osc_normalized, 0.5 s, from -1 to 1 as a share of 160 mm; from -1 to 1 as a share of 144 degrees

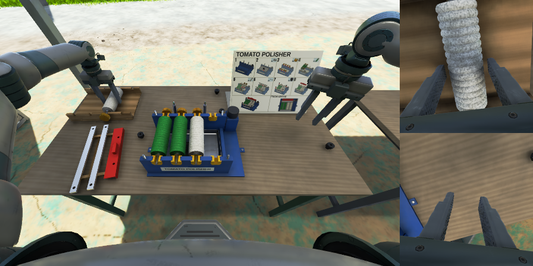R 489 -378 188, 0 0 -100, -46 -89 0, 42. L 758 479 40, 0 0 -100, 4 -100 0, 70. Base. Head 0 52. Camera 131 0 567, 61 0 -79, 0 -100 0

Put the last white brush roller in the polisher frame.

[0.000, 0.000, 0.000, 0.000, 0.000, 0.000, 0.34, 0.002, -0.001, 0.000, 0.000, 0.000, 0.000, 0.76, 0.000, 0.000, 0.000, 0.000, 0.000]
